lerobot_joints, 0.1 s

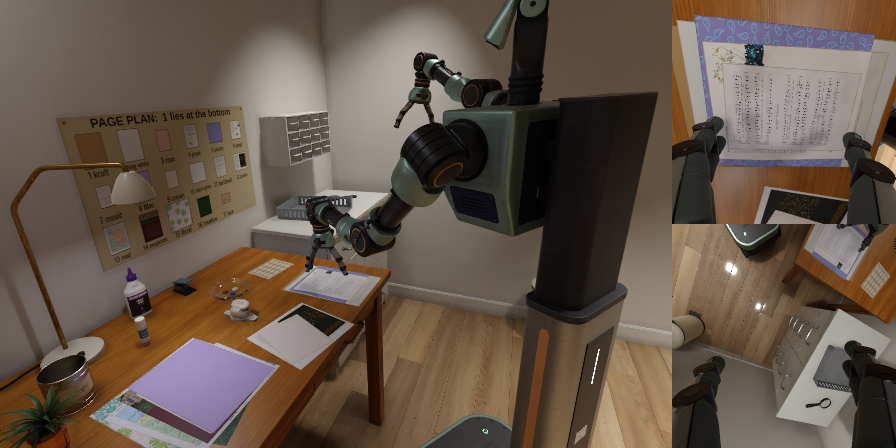R joints 103 6 16 7 -113 -65, 692 -274 517, 10 13 -99, 46 88 16, 126, tips 0 -75 146, 12 74 147, -12 74 147. L joints 38 -1 59 1 -99 34, 602 222 64, -4 -3 -100, -84 -55 5, 126, tips 0 75 146, 12 -74 147, -12 -73 147. Torso joints 715. Base. Camera -435 744 640, 83 -46 -33, -50 -86 -6
{"right_j1.pos": 102.9, "right_j2.pos": 5.9, "right_j3.pos": 16.1, "right_j4.pos": 7.1, "right_j5.pos": -113.5, "right_j6.pos": -65.1, "right_grip.pos": 100, "right_thumb_x.pos": 0.0, "right_thumb_y.pos": -74.9, "right_thumb_z.pos": 145.6, "right_index_x.pos": 11.5, "right_index_y.pos": 73.6, "right_index_z.pos": 146.7, "right_middle_x.pos": -11.5, "right_middle_y.pos": 73.6, "right_middle_z.pos": 146.7, "left_j1.pos": 37.9, "left_j2.pos": -1.0, "left_j3.pos": 59.4, "left_j4.pos": 0.9, "left_j5.pos": -99.4, "left_j6.pos": 33.8, "left_grip.pos": 100, "left_thumb_x.pos": 0.0, "left_thumb_y.pos": 74.8, "left_thumb_z.pos": 146.0, "left_index_x.pos": 11.5, "left_index_y.pos": -73.6, "left_index_z.pos": 146.9, "left_middle_x.pos": -11.5, "left_middle_y.pos": -73.2, "left_middle_z.pos": 146.9, "t1.pos": 715.1, "forward.pos": 0.0, "left.pos": 0.0, "turn_left.pos": 0.0}

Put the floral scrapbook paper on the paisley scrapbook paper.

{"right_j1.pos": 102.8, "right_j2.pos": 5.9, "right_j3.pos": 16.5, "right_j4.pos": 7.1, "right_j5.pos": -113.7, "right_j6.pos": -65.0, "right_grip.pos": 100, "right_thumb_x.pos": 0.0, "right_thumb_y.pos": -74.9, "right_thumb_z.pos": 145.6, "right_index_x.pos": 11.5, "right_index_y.pos": 73.6, "right_index_z.pos": 146.8, "right_middle_x.pos": -11.5, "right_middle_y.pos": 73.6, "right_middle_z.pos": 146.8, "left_j1.pos": 32.9, "left_j2.pos": 3.5, "left_j3.pos": 69.0, "left_j4.pos": 4.3, "left_j5.pos": -104.0, "left_j6.pos": 32.1, "left_grip.pos": 100, "left_thumb_x.pos": 0.0, "left_thumb_y.pos": 74.5, "left_thumb_z.pos": 145.9, "left_index_x.pos": 11.5, "left_index_y.pos": -74.2, "left_index_z.pos": 146.7, "left_middle_x.pos": -11.5, "left_middle_y.pos": -73.8, "left_middle_z.pos": 146.6, "t1.pos": 715.1, "forward.pos": 0.1, "left.pos": -0.1, "turn_left.pos": 0.0}
